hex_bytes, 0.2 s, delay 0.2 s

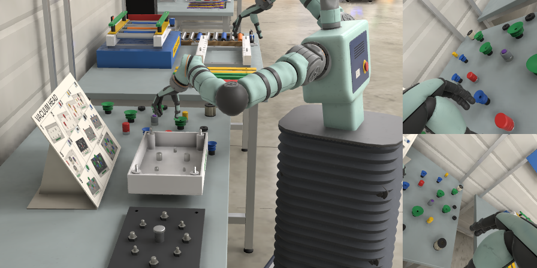R 163 412 2000, 0 100 0, -88 0 47, 81, tips 13 -10 103, 18 89 104, 3 90 105. L -114 640 1804, 0 100 0, 90 0 -44, 50, tips 13 -6 105, 20 -69 106, 5 -69 105. Base. Camera 750, 0 37 93, 100 0 0

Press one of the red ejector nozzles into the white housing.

8008008008008008000008008008008008008008008008008177FA82B8018027CF8BC8007E37FE8008008008007EC804800800800
